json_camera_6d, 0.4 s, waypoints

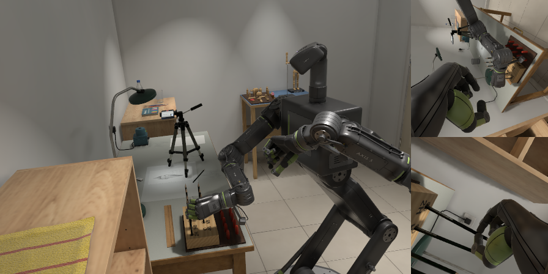R -67 273 1235, -78 8 62, -57 34 -75, 0, tips 18 37 106, 19 52 108, 7 45 63, -10 43 56, -22 42 51. L 184 100 955, -61 76 24, 4 33 -94, 10, tips 18 -29 106, 18 -64 108, 7 -44 74, -10 -40 66, -21 -39 60. Base. Camera 837, -8 -94 -34
{"right": {"position": [-0.067, 0.273, 1.235], "rotation": [0.274, 0.938, 0.214, -0.566, 0.337, -0.752], "gripper": 0.000, "thumb": [0.018, 0.037, 0.106], "index": [0.019, 0.052, 0.108], "middle": [0.007, 0.045, 0.063], "ring": [-0.010, 0.043, 0.056], "little": [-0.022, 0.042, 0.051]}, "left": {"position": [0.184, 0.100, 0.955], "rotation": [0.792, 0.567, 0.226, 0.037, 0.326, -0.945], "gripper": 0.010, "thumb": [0.018, -0.029, 0.106], "index": [0.018, -0.064, 0.108], "middle": [0.007, -0.044, 0.074], "ring": [-0.010, -0.040, 0.066], "little": [-0.021, -0.039, 0.060]}, "base": [0.000, 0.000, 0.000]}

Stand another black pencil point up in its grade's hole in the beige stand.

{"right": {"position": [-0.066, 0.284, 1.239], "rotation": [0.274, 0.938, 0.213, -0.566, 0.336, -0.752], "gripper": 0.000, "thumb": [0.019, 0.048, 0.101], "index": [0.022, 0.040, 0.099], "middle": [0.007, 0.044, 0.064], "ring": [-0.010, 0.043, 0.056], "little": [-0.022, 0.042, 0.051]}, "left": {"position": [0.184, 0.100, 0.955], "rotation": [0.792, 0.567, 0.226, 0.037, 0.326, -0.945], "gripper": 0.010, "thumb": [0.018, -0.029, 0.106], "index": [0.018, -0.064, 0.107], "middle": [0.006, -0.043, 0.074], "ring": [-0.010, -0.040, 0.066], "little": [-0.021, -0.039, 0.060]}, "base": [0.000, 0.000, 0.000]}
